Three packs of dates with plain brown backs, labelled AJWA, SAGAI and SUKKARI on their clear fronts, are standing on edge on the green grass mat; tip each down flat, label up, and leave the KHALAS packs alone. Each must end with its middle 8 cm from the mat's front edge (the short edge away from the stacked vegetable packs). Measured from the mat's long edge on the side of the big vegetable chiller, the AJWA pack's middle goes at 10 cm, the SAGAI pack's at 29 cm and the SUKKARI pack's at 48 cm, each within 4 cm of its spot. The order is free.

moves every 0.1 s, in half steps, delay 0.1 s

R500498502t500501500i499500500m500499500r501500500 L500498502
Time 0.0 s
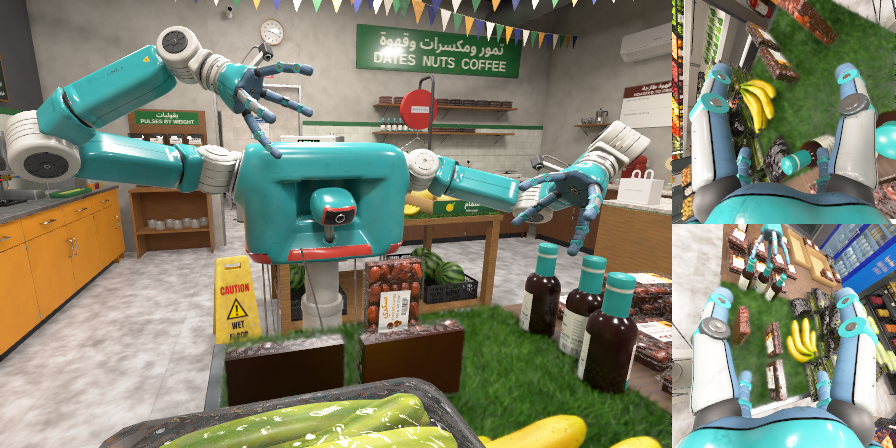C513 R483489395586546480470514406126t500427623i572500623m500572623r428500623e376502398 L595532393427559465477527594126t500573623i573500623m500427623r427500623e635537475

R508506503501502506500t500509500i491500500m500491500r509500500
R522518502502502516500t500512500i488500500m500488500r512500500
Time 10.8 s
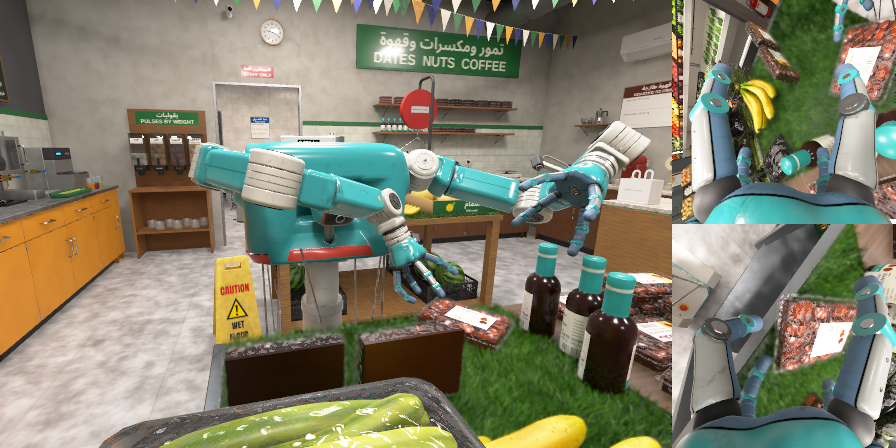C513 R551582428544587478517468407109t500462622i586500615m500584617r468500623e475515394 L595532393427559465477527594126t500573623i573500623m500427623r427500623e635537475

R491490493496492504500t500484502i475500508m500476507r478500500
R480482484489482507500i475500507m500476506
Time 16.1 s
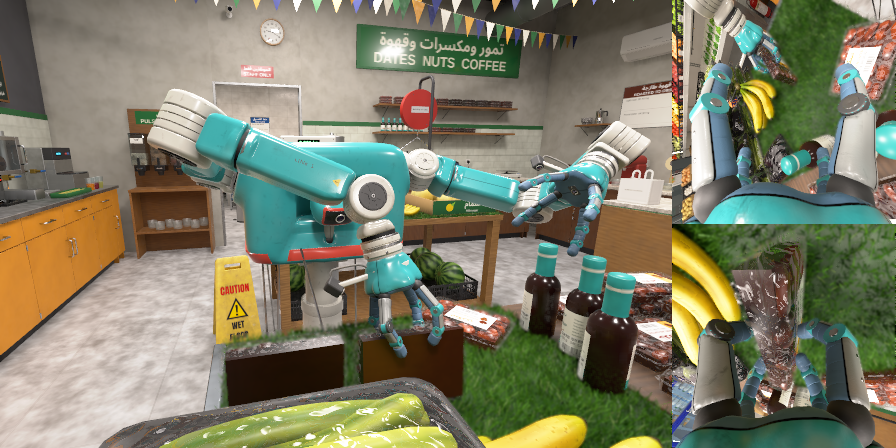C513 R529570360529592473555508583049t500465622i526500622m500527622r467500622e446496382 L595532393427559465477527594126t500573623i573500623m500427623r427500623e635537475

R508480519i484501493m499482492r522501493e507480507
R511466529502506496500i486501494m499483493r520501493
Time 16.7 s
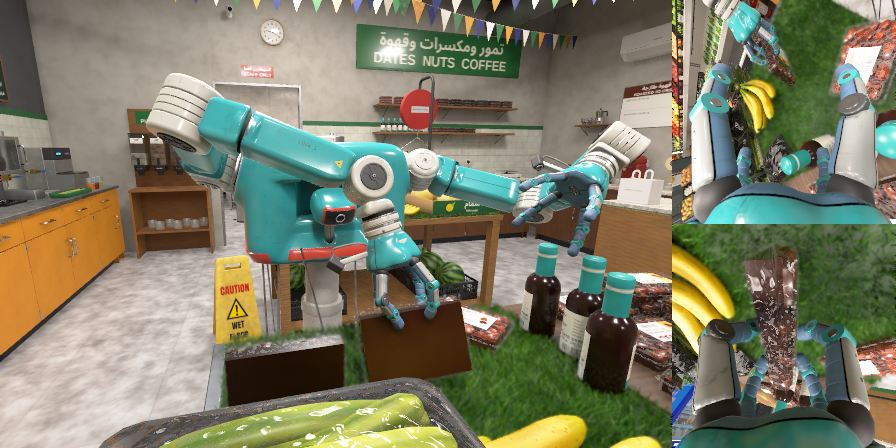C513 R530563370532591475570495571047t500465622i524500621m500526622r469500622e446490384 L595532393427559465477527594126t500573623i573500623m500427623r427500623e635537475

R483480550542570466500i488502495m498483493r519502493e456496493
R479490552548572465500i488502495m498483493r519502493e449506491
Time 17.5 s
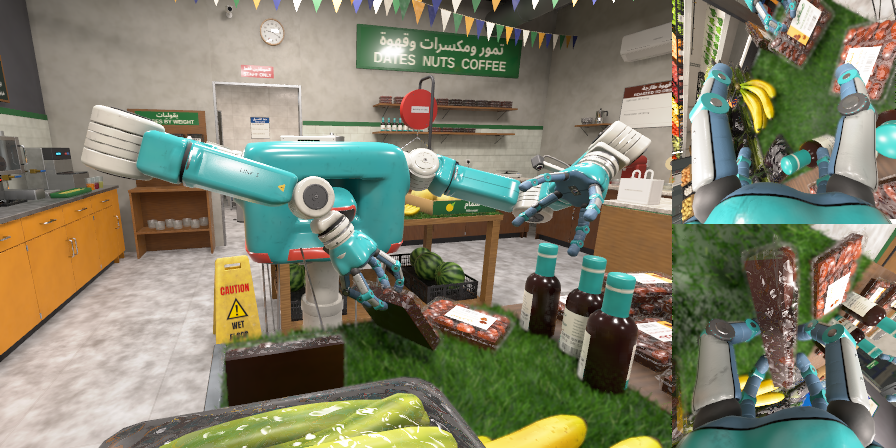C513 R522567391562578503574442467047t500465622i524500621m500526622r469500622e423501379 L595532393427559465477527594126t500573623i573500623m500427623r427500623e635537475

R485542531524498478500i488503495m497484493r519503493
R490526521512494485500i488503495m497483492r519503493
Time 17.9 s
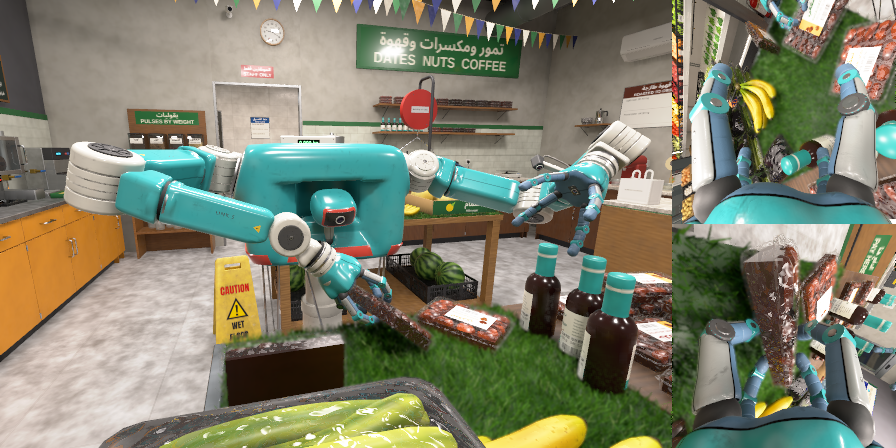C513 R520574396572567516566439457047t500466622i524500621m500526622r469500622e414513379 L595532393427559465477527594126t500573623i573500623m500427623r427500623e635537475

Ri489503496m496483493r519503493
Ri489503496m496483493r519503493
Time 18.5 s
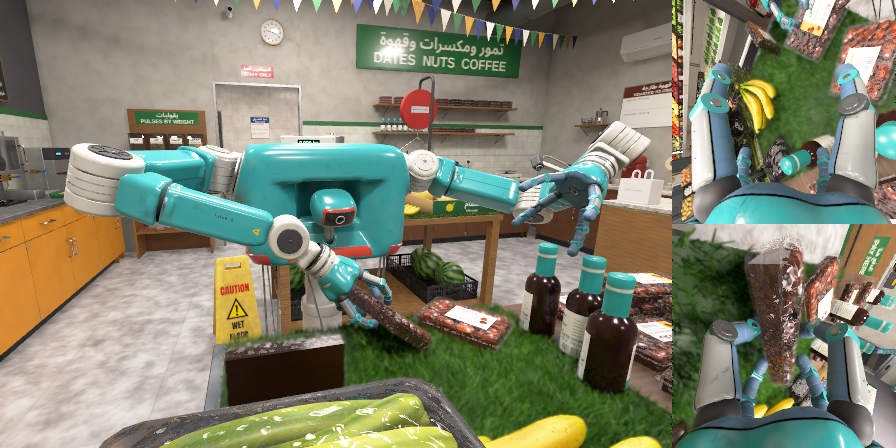C513 R520575396572568516567439458052t500466624i530500622m500532623r463500623e414514379 L595532393427559465477527594126t500573623i573500623m500427623r427500623e635537475

Rt500506500i509500501m500509501r493500500
Rt500506498i509500501m500509501r496500500
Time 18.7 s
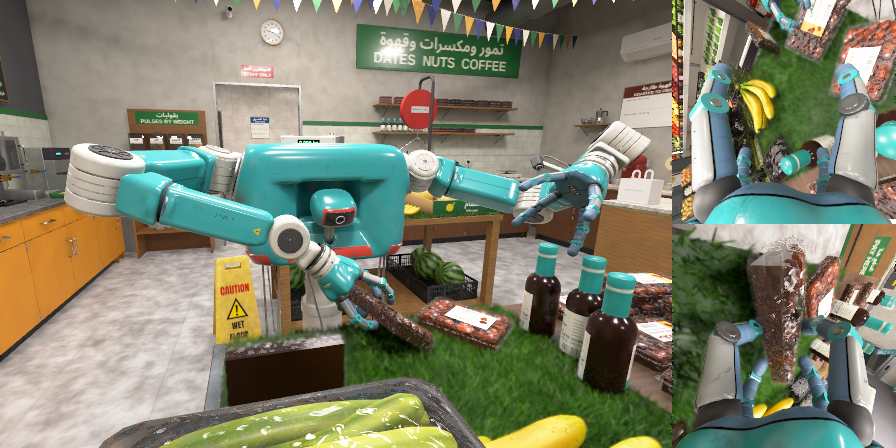C513 R520575396572568516567439458055t500467625i533500623m500535624r461500623e414514379 L595532393427559465477527594126t500573623i573500623m500427623r427500623e635537475

Rt500502497i509500501m500509501r499500500
Rt500496497i509500500m500509500r501500500
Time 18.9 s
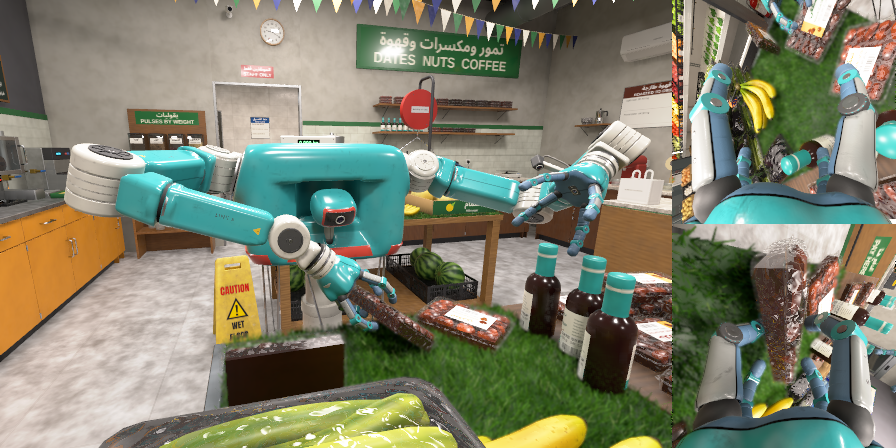C513 R520575396572568515567439458058t500469624i539500623m500540624r458500623e414514379 L595532393427559465477527594126t500573623i573500623m500427623r427500623e635537475

Rt500497497i509500500m500509500
Rt500497497i509500500m500509500
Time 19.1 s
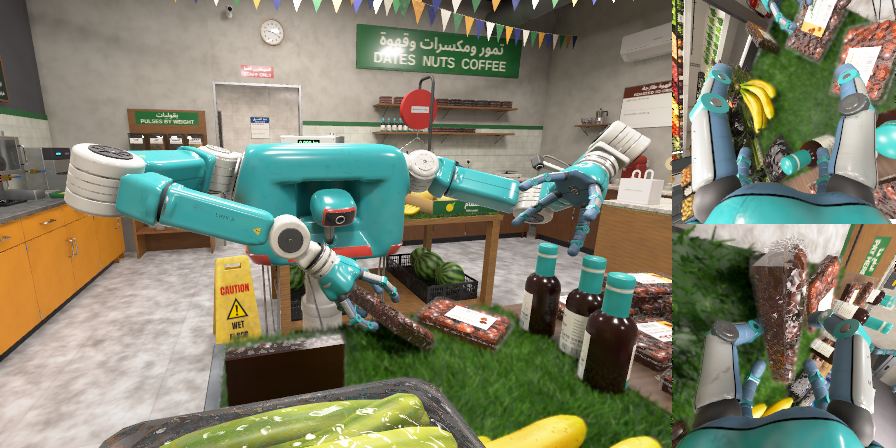C513 R520575396572568515567438458066t500466623i543500624m500545624r458500623e414514379 L595532393427559465477527594126t500573623i573500623m500427623r427500623e635537475

Rt500500498i509500500m500509500
Rt500504499i509500499m500509499
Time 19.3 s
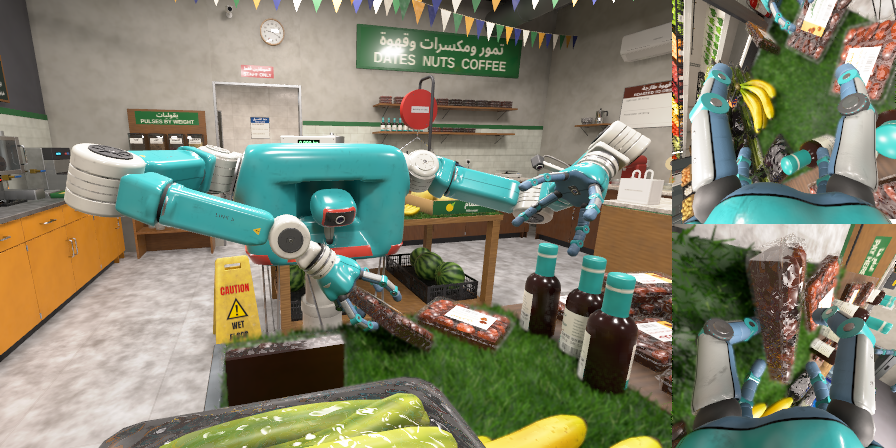C513 R520575396572568515567438458074t500463621i549500624m500550625r458500623e414514379 L595532393427559465477527594126t500573623i573500623m500427623r427500623e635537475

R500498502t500507502i509500499m500509499
R498500500502502500500t500505503i509500499m500509499
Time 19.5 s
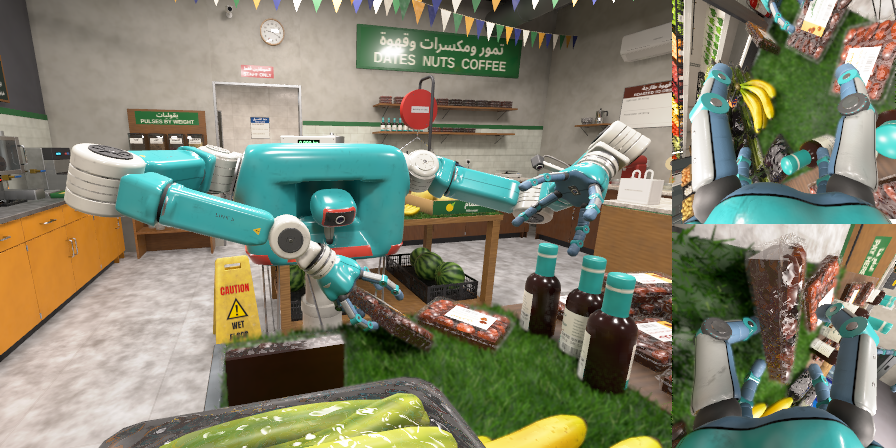C513 R520575396572568515567438458079t500465622i555500623m500557624r458500623e414514379 L595532393427559465477527594126t500573623i573500623m500427623r427500623e635537475

R494504497t500503502i509500498m500509498
R487510493504504502500i509500498m500509498
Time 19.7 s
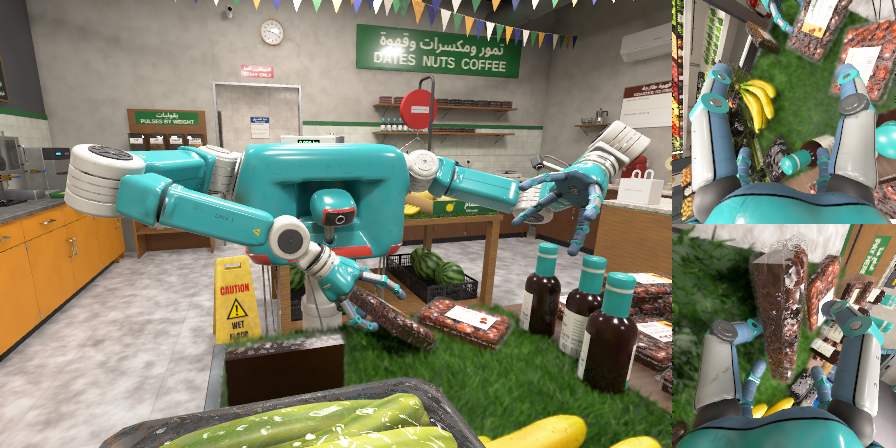C513 R520576396572568515567439457082t500466624i559500623m500561624r458500623e414514379 L595532393427559465477527594126t500573623i573500623m500427623r427500623e635537475

R481522490508504503500i509500498m500509498
R481530490507504507500i509500497m500509497
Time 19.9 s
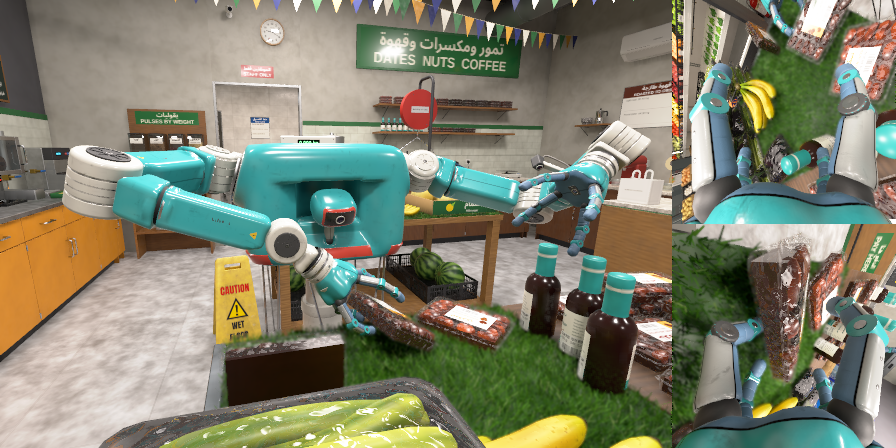C513 R518577395572568515566440455087t500466624i564500622m500566622r458500623e413515379 L595532393427559465477527594126t500573623i573500623m500427623r427500623e635537475

R485532490507506513500i509500497m500509497
R493528493505504515500i508500497m500509496
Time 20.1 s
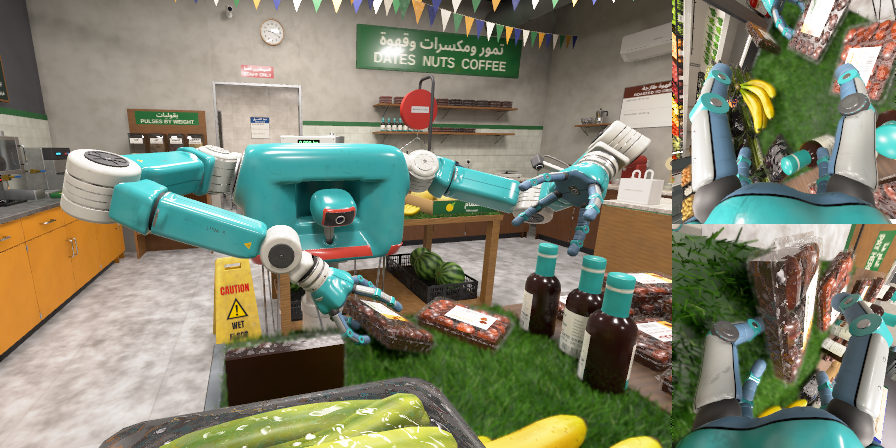C513 R516581393570570516567443453092t500466624i569500620m500571621r458500623e412516379 L595532393427559465477527594126t500573623i573500623m500427623r427500623e635537475

R496524498503502514500m500507497
R494514497501502514500i504500499m500506498
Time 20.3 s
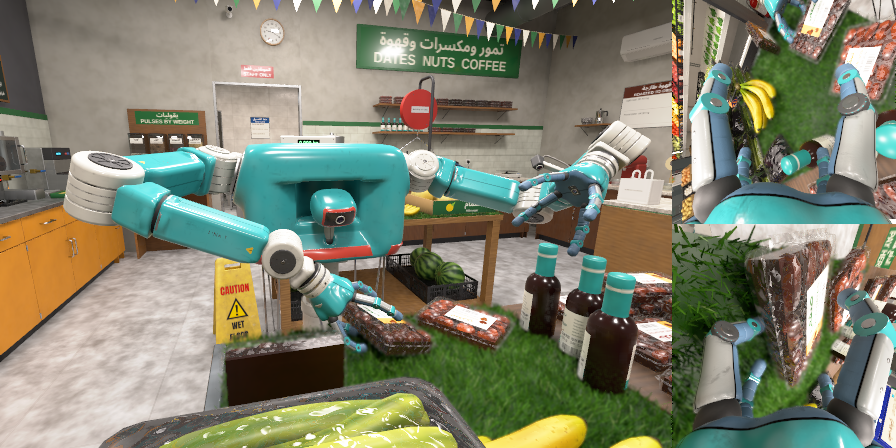C513 R515585393566573516570448451097t500466624i573500619m500576619r458500623e413517379 L595532393427559465477527594126t500573623i573500623m500427623r427500623e635537475

R490504495496502518500i503500500
R485500492494502521500i503500500m500503499e521466496
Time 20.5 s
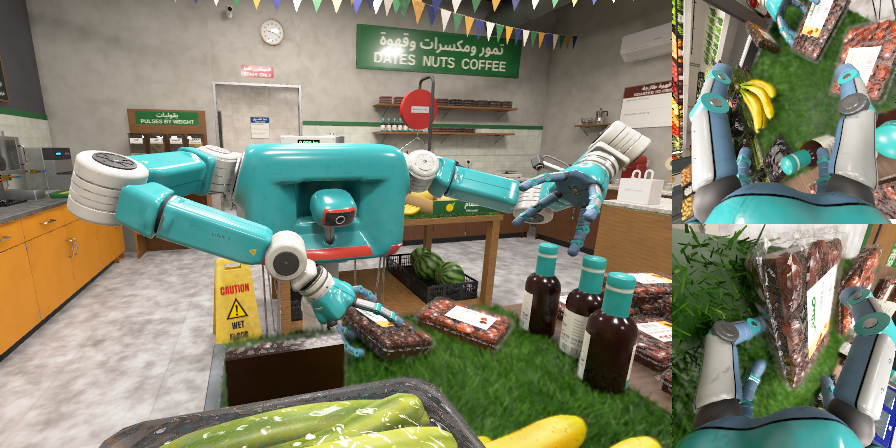C513 R515586392562576516572451450100t500466624i576500618m500579618r458500623e415517379 L595532393427559465477527594126t500573623i573500623m500427623r427500623e635537475

R483498490494500521500i503500499m500504498
R481496490496500518500i504500499
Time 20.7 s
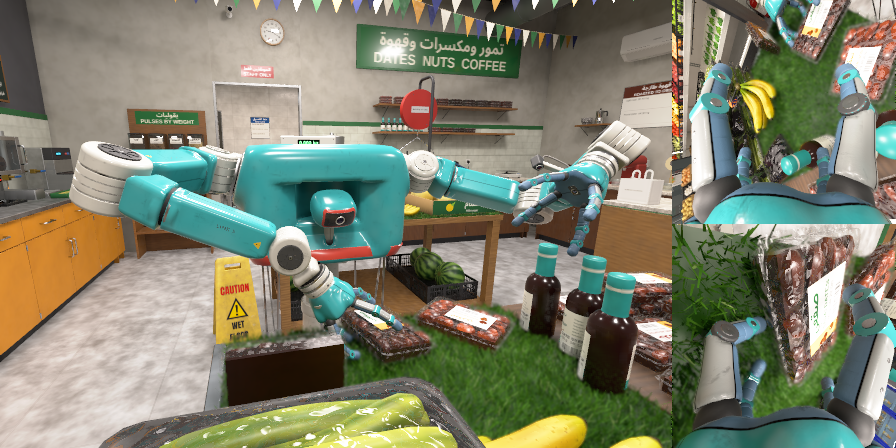C513 R513587391556582513575456451102t500466624i578500618m500581617r458500623e417514379 L595532393427559465477527594126t500573623i573500623m500427623r427500623e635537474

R479494490497500512500i502500499m500502499
R479486490497502508500i501500500
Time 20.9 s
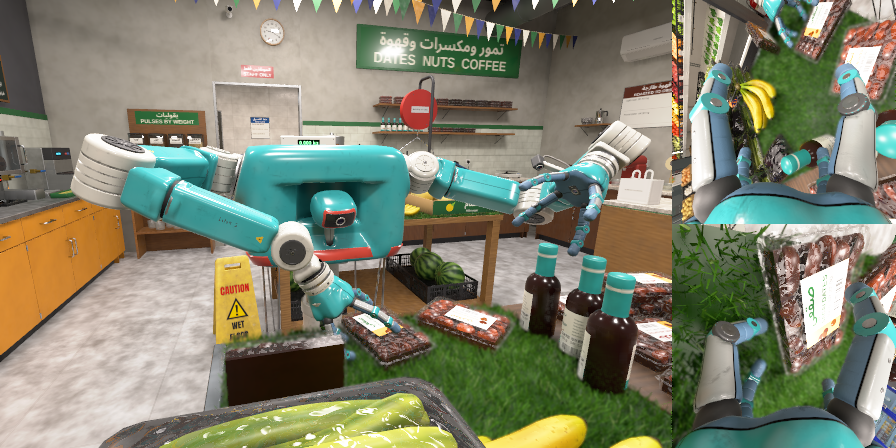C513 R511586390551585512578460452102t500467624i580500617m500583616r458500623e418511379 L595532393427559465477527594126t500573623i573500623m500427623r427500623e635538474

R483472492497500508500i500500501m500500501
R488470495i499500501m500499501
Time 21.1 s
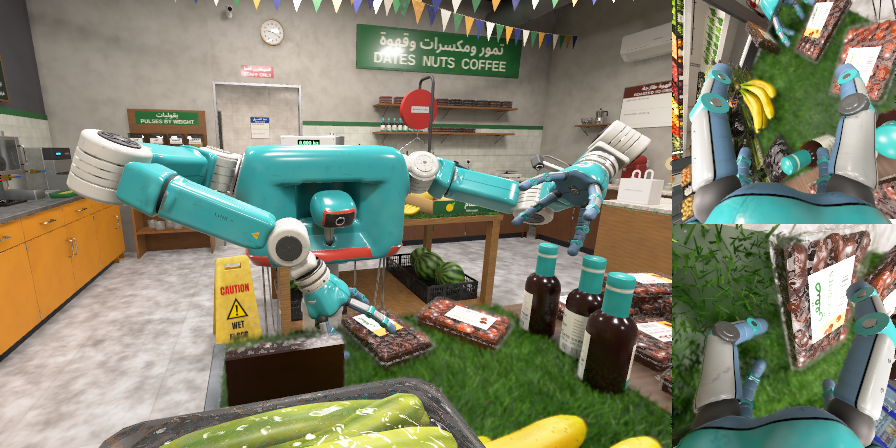C513 R509585388549586511579461452103t500467624i580500617m500583616r458500623e417509379 L595532393427559465477527594126t500573623i573500623m500427623r427500623e635538474

R494482499i500500501m500500501
Ri501500500m500501500
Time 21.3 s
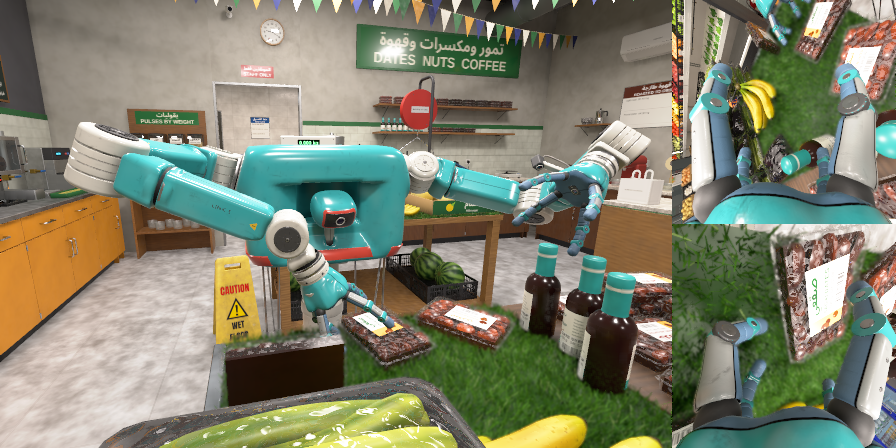C513 R507582388548587511579462452102t500467624i580500618m500583617r458500623e415507379 L595532394427559465477527594126t500573623i573500623m500427623r427500623e635538474

hold
Ri502500499m500502499
R494486497498502502500t500478499i480500505m500479506r487500500
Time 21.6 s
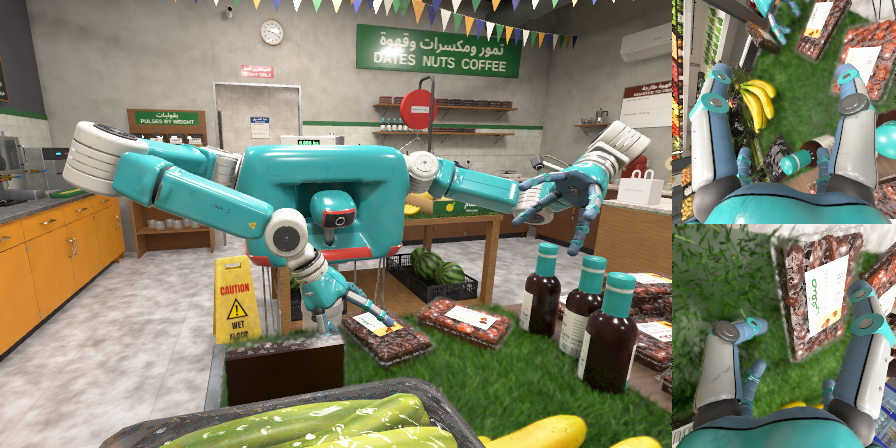C513 R507582388548587511579462452104t500467624i581500618m500584617r458500623e415506379 L595532393427559465477527594126t500573623i573500623m500427623r427500623e635538474

R481464492494502503500i477500505m500475506e489468505
R469442485489504509500t500482499i478500504m500477505r489500500e481446510
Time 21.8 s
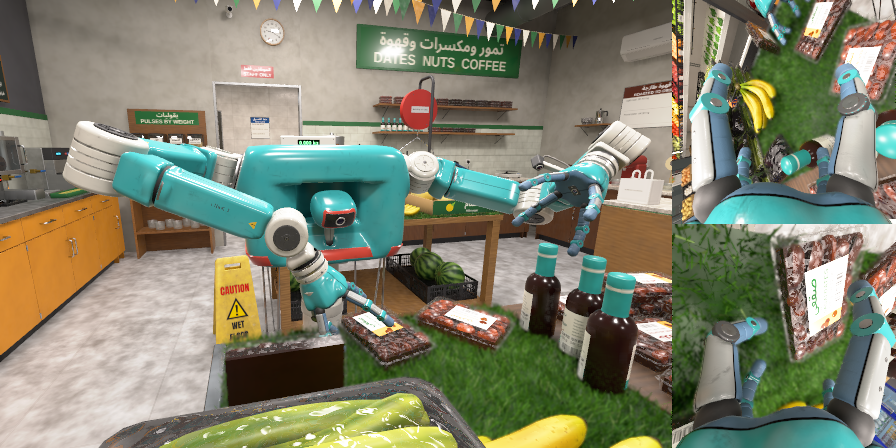C513 R507581387548587510579463452105t500464624i579500619m500582618r457500623e415506379 L595532393427559465477527594126t500573623i573500623m500427623r427500623e635538474

R462428478483506512500i491500502m500484502e478434516
R455426469480508516500t500499500i495500502m500495502r505500500e476432522
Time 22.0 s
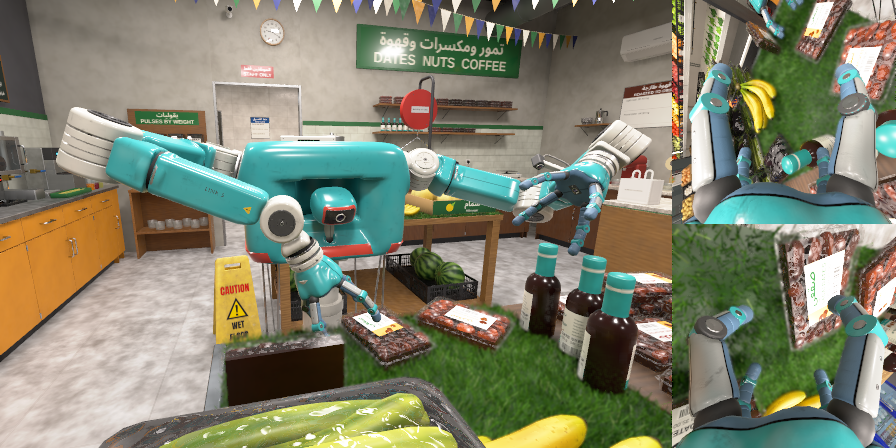C513 R504575385545589506580463453102t500448623i561500622m500563622r448500623e413500380 L595531393427559465477527594126t500573623i573500623m500427623r427500623e635536475

R454420457476510518500t500498500i495500500m500496500r499500500
R453428447476510520500t500500501i492500501m500493501r505500501
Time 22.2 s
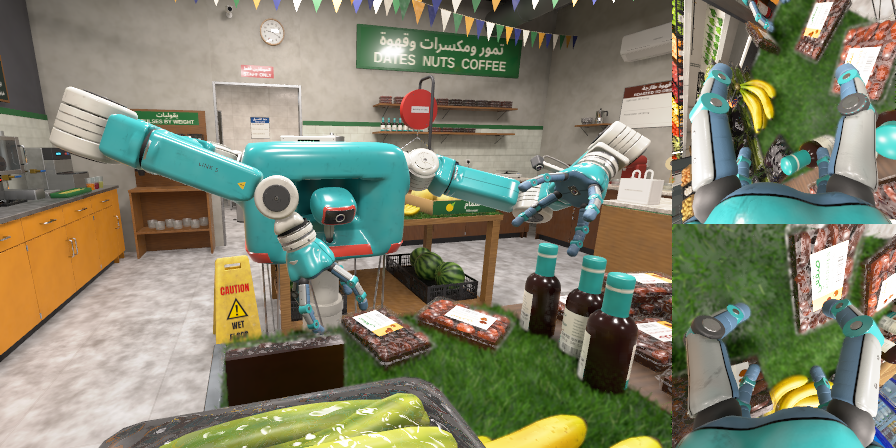C513 R499568382540591498580464453098t500446623i559500623m500557623r447500623e410492383 L595532393427559465477527594126t500573623i573500623m500427623r427500623e635537475

R456440435476510518500t500507500i484500500m500483500r513500500
R462458424476508518500t500501500i498500500m500498500r501500500
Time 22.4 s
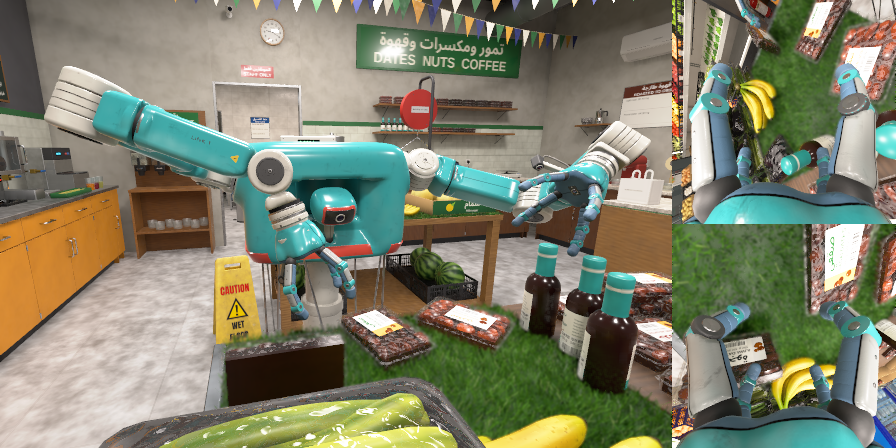C513 R494560376534593488581465453097t500445623i555500623m500556623r448500623e408486385 L595532393427559465477527594126t500573623i573500623m500427623r427500623e635537475

R469474414478508518500i503500499m500503499r494500499
R474488419482508516500
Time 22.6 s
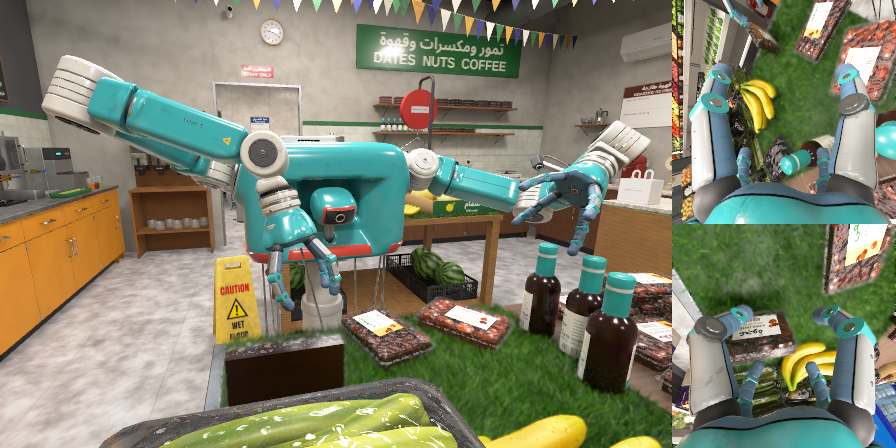C513 R490555368527594479582466453084t500450624i547500624m500547624r456500623e407483387 L595532394427559465477527594126t500573623i573500623m500427623r427500623e635537475

R479496429487506511500t500498500r494500500e512496499
R485498450491504505500i502500500m500502500
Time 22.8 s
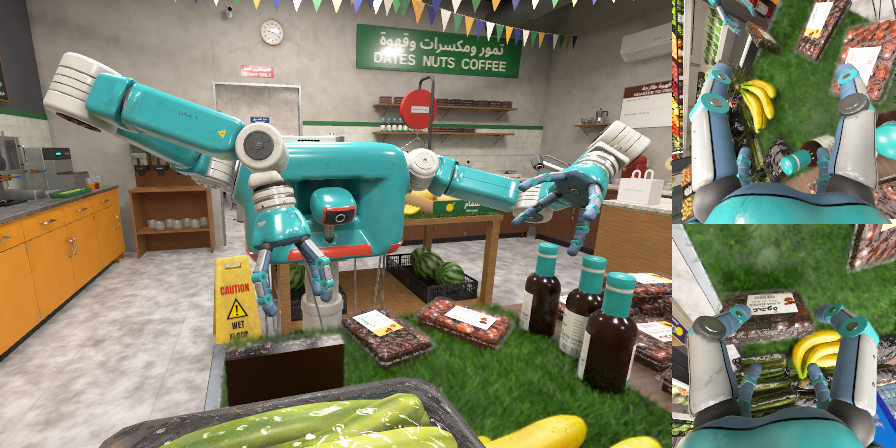C513 R487554358521594472582468453092t500447623i552500623m500552623r448500623e408482387 L595532393427559465477527594126t500573623i573500623m500427623r427500623e635537475

R494498477r499500500
R498498498498500502500
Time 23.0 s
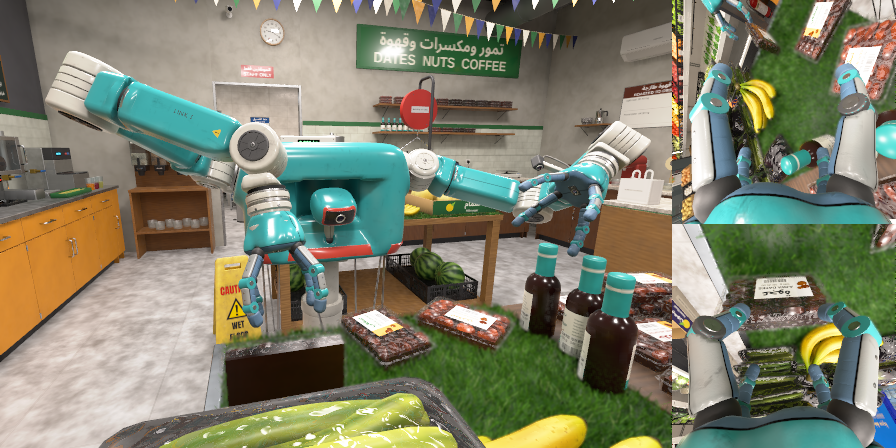C513 R485554352518593469582468453094t500446623i554500623m500554623r446500623e408482387 L595532393427559465477527594126t500573623i573500623m500427623r427500623e635537475

hold
hold
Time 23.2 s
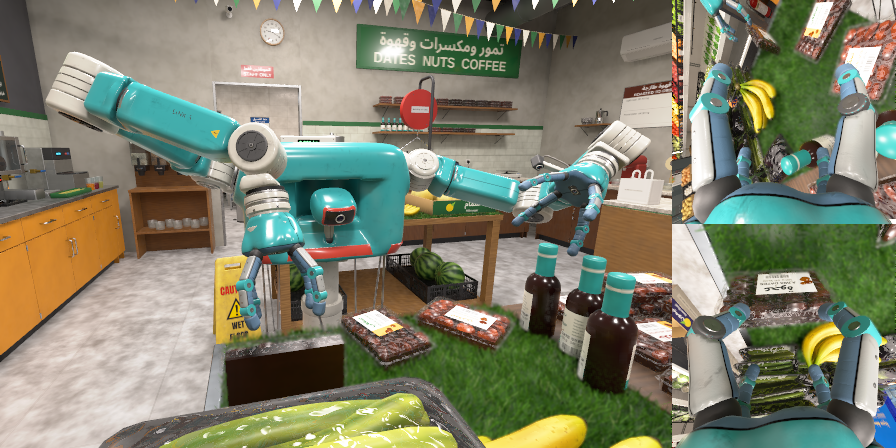C513 R485554351518593468583468453095t500446623i554500623m500554623r446500623e409482387 L595532393427559465477527594126t500573623i573500623m500427623r427500623e635537475

R500516502t500505500i495500500m500495500r505500500
R502538504
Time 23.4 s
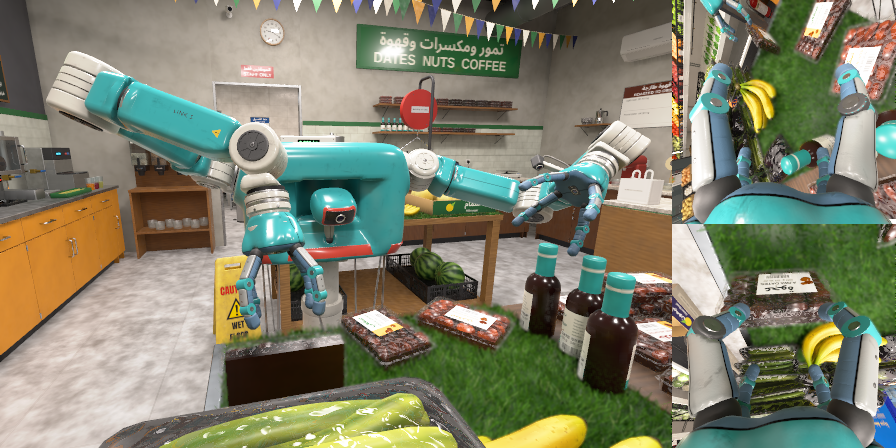C513 R485554352517593468583468453095t500446623i554500623m500554623r446500623e409482387 L595532393427559465477527594126t500573623i573500623m500427623r427500623e635537475

R502558504500502500500i495500500m500495500r505500500
R500566504i495500500m500495500r505500500
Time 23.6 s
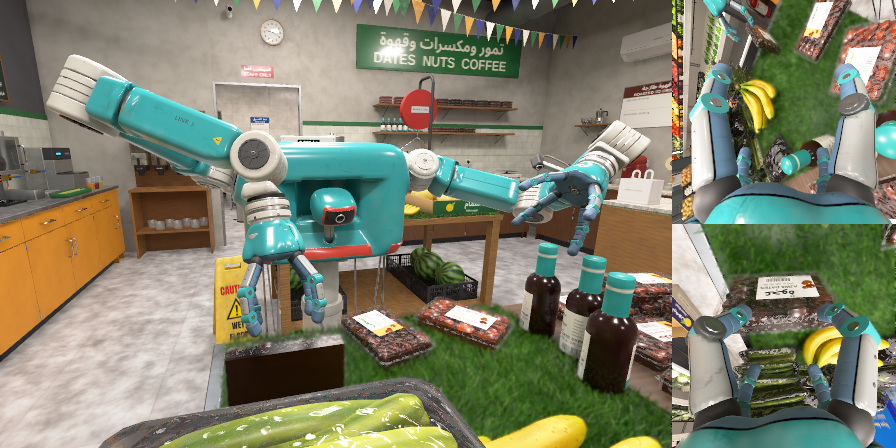C513 R485558352517593468583468453089t500449624i551500623m500552623r449500623e409484386 L595532394427559465477527594126t500573623i573500623m500427623r427500623e635537475

R500554502t500501500i495500500m500495500r505500500
R500536502t500501500i495500500m500495500r505500500
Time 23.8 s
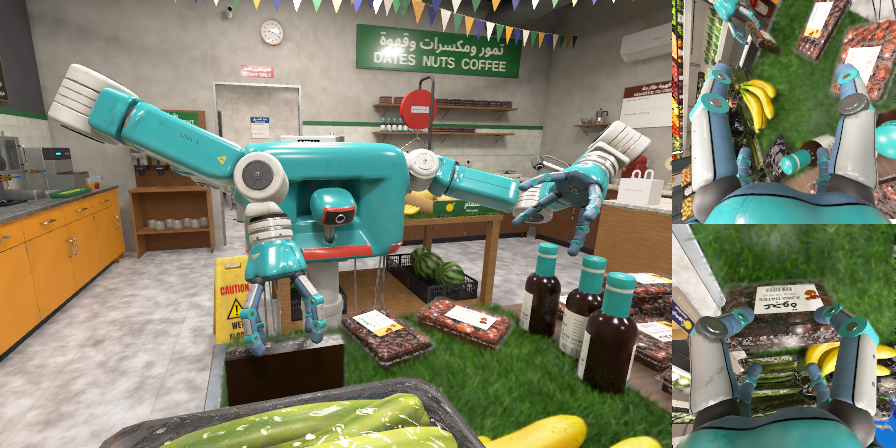C513 R485565352517593468582469453085t500451623i549500623m500549623r451500623e411488384 L595532393427559465477527594126t500573623i573500623m500427623r427500623e635537475

R498516502t500502500i495500500m500495500r505500500
Rt500503500i495500500m500495500r505500500
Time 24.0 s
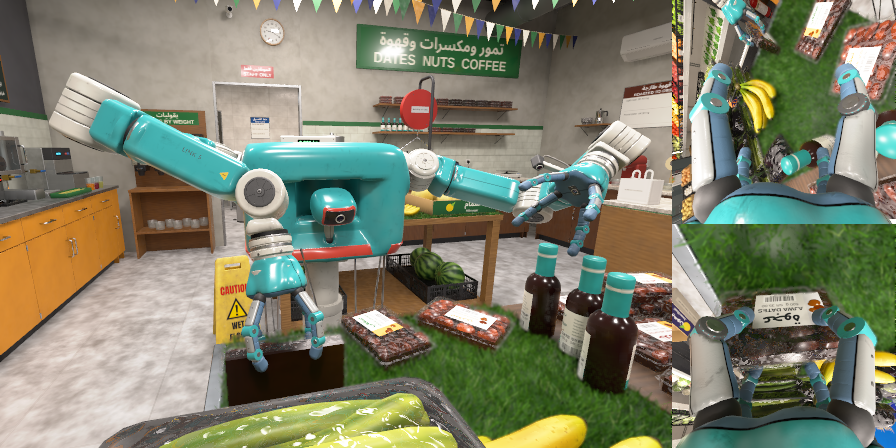C513 R485570352517593468582469453082t500451623i546500623m500546623r454500623e411490383 L595532393427559465477527594126t500573623i573500623m500427623r427500623e635537475

Rt500504500i495500500m500495500r505500500
Rt500504500i495500500m500495500r505500500
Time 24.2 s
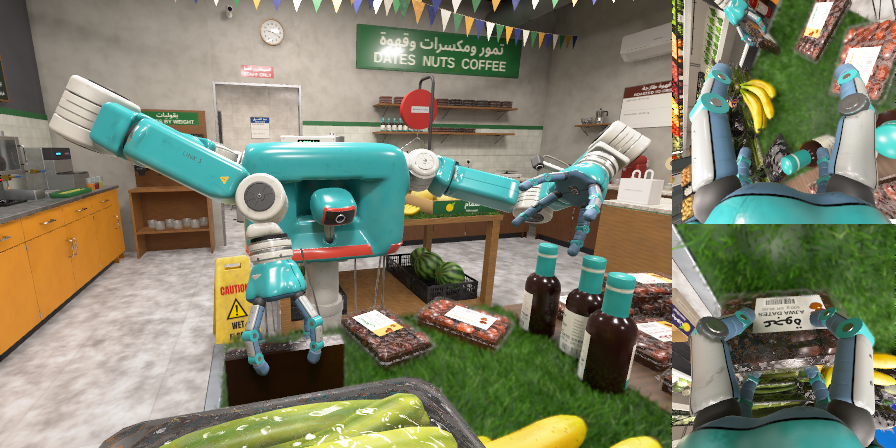C513 R485571352517593468582469453078t500453623i544500623m500544623r457500623e411491383 L595532393427559465477527594126t500573623i573500623m500427623r427500623e635537475

Rt500505500i495500500m500495500r505500500
Rt500505500i495500500m500495500r505500500
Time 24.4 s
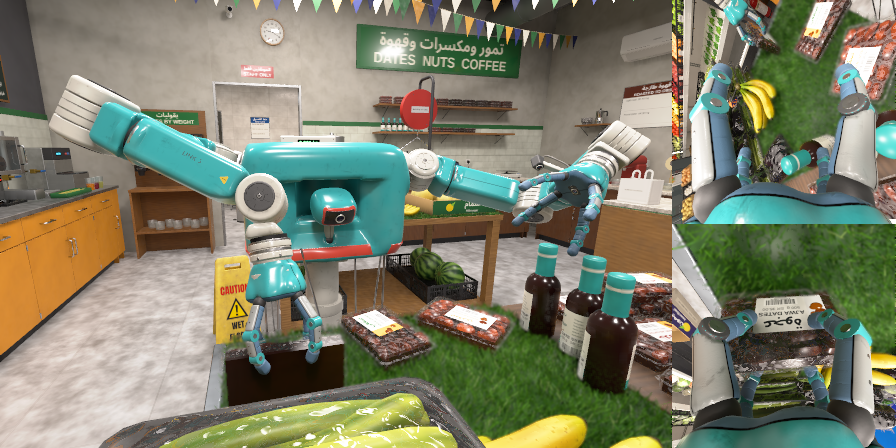C513 R485571352517593468582469453073t500455623i541500623m500541623r459500623e411491383 L595532393427559465477527594126t500573623i573500623m500427623r427500623e635537475

Rt500505500i495500500m500495500r505500500
Rt500505500i495500500m500495500r499500500
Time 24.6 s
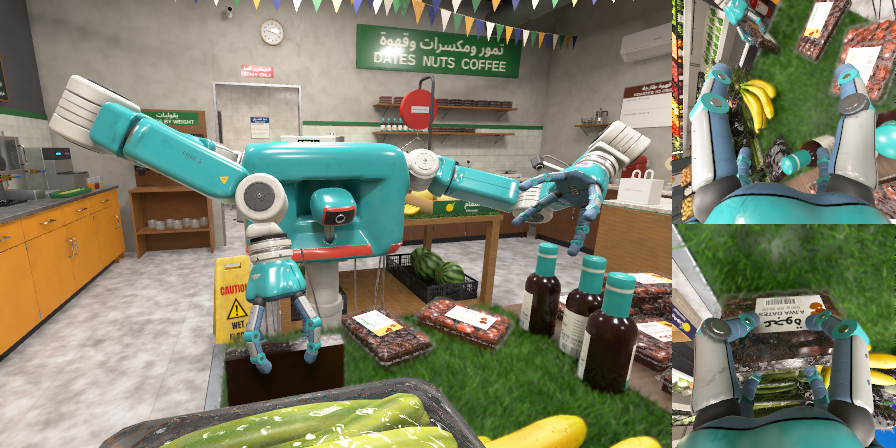C513 R485571352517593468582469453066t500459623i538500623m500538623r462500623e411491383 L595532393427559465477527594126t500573623i573500623m500427623r427500623e635537475

Rt500505500i495500500m500495500r499500500
Rt500506500i495500500m500499500
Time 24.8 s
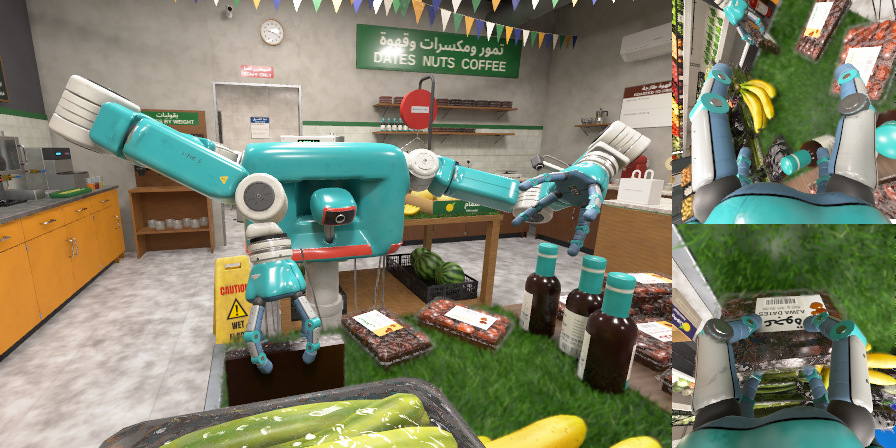C513 R485571352517593468582469453062t500461623i536500623m500536623r463500623e411491383 L595532393427559465477527594126t500573623i573500623m500427623r427500623e635537475

R500498502t500506500i498500500m500501500
Rt500506500i501500500
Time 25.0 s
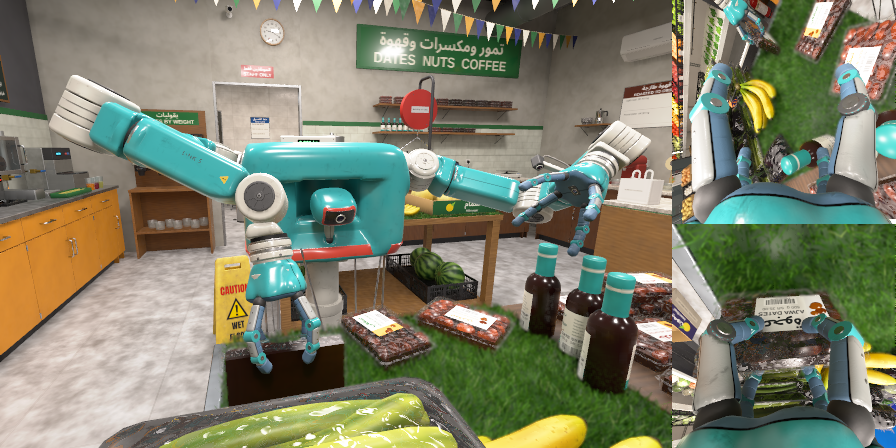C513 R485571352517593468582469453058t500464624i534500623m500536623r461500623e411491383 L595532393427559465477527594126t500573623i573500623m500427623r427500623e635537475

Rt500506500i501500500
Rt500503500m500499500
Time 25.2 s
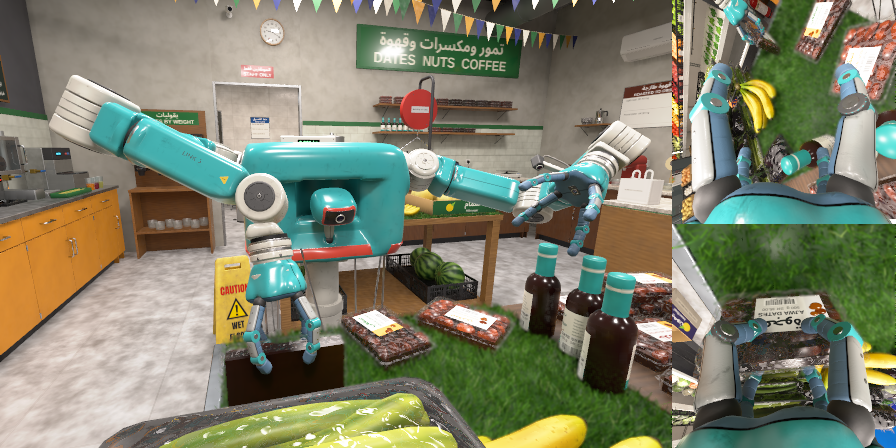C513 R485571352517593468582469453056t500468624i534500623m500537623r461500623e411491383 L595532393427559465477527594126t500573623i573500623m500427623r427500623e635537475

Rt500506498i490500498m500490498r509500499
Rt500511496i482500495m500481495r518500496
